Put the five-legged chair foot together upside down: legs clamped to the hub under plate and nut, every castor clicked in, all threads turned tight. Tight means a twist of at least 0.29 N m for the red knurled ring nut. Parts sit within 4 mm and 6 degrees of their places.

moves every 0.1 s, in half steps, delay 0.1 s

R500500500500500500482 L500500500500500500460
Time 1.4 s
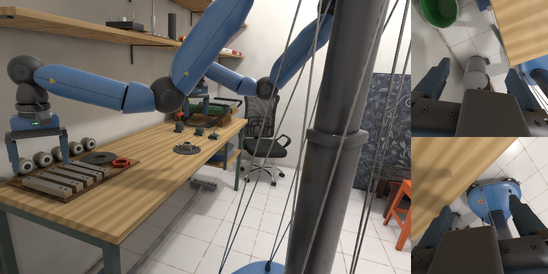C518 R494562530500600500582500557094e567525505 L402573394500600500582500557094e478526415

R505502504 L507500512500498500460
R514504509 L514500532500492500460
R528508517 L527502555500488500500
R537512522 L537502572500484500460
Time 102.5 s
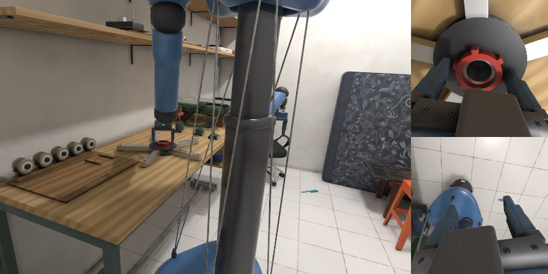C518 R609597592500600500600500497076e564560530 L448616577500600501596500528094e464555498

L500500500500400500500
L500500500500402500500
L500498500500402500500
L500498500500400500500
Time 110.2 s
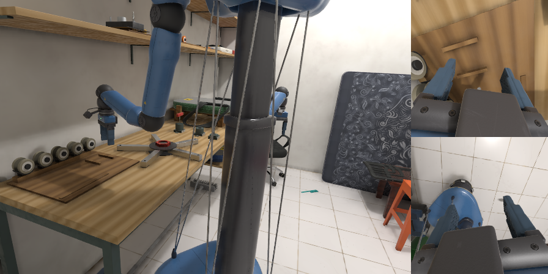C518 R609597592500600500600500497076e564560530 L385600522499600499569500427077e450557479

L404494418498476501500
L404496418500478503500
L406496417497478503500
L407494418497478503500
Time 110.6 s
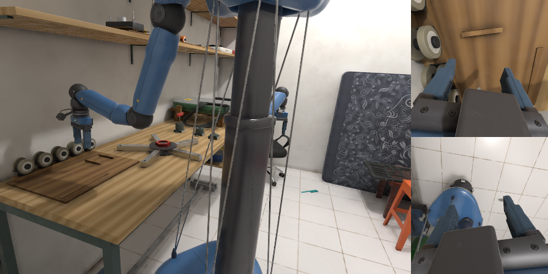C518 R609597592500600500600500497076e564560530 L367599506498600498579500439077e441555478

L406494420497478503500
L406496420498478501500
L406494420498478501500
L412494425497480503500
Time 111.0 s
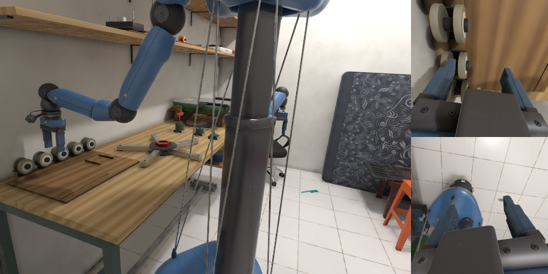C518 R609597592500600500600500497076e564560530 L347598488498600497588500453077e426548475

L423498431497482503500
L442506449498486501500
L465512470498492501500
L483510488
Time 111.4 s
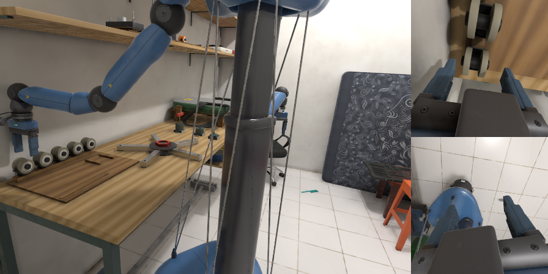C518 R609597592500600500600500497076e564560530 L330598473499600495594500466077e411538471

L495502497
L500498500501500502500
hold
hold
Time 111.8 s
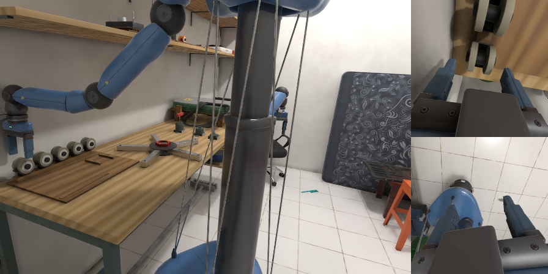C518 R609597592500600500600500497076e564560530 L328599471498600495594500467077e409537470

L502518499500502500500
L502536499499504498500
L502546499
L500546500
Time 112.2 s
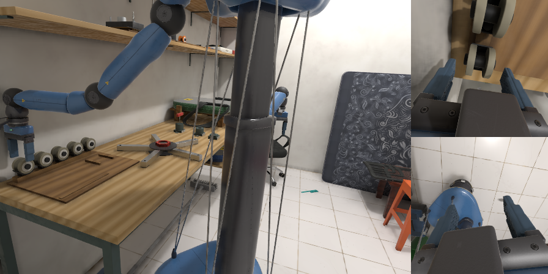C518 R609597592500600500600500497076e564560530 L328605471498600495594500465077e408536470

L500542500
L500534500
L500520500
hold
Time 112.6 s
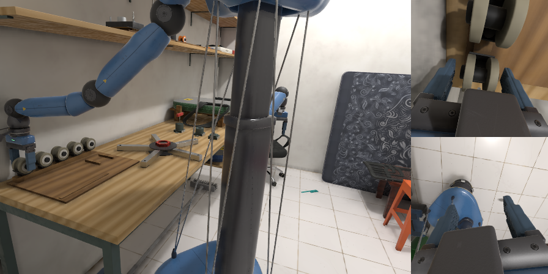C518 R609597592500600500600500497076e564560530 L328613471499600495594499465077e407534470

hold
hold
L502500499500500500460
L502500499500500500460
L500498500500500500460
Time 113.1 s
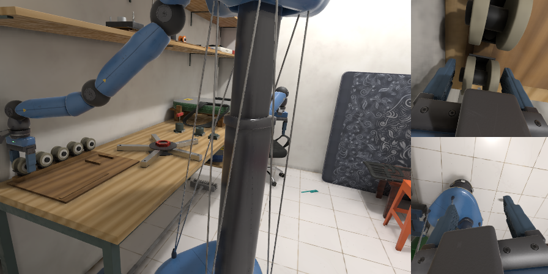C518 R609597592500600500600500497076e564560530 L328614471498600495594500465077e407534470

L500498500500500500460
L500498500500500500490
L500498500501500502490
L500496500501500502490
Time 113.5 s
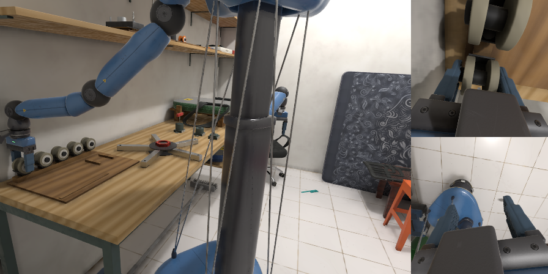C518 R609597592500600500600500497076e564560530 L329614471498600495594500465058e407534470

L500488500500500500500
L500476503
L500466503
L501458502
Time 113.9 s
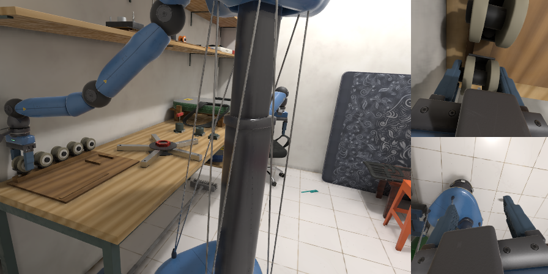C518 R609597592500600500600500497076e564560530 L328611471498600495594500466058e408535470

L501448502
L505442503
L525436511
L549438522500498500500
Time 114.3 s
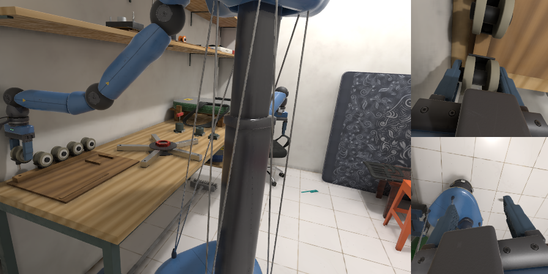C518 R609597592500600500600500497076e564560530 L329598472498600495594500465058e412539470

L579464539502496499500
L604494551502496499500
L615510555502496499500
L617514557500494497500
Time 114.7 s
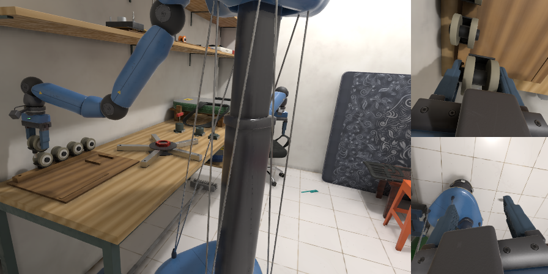C518 R609597592500600500600500497076e564560530 L345592480497600496594501467058e424548472

L615514558502494496500
L615514558503496497500
L615514555502496499500
L615514555502496499500
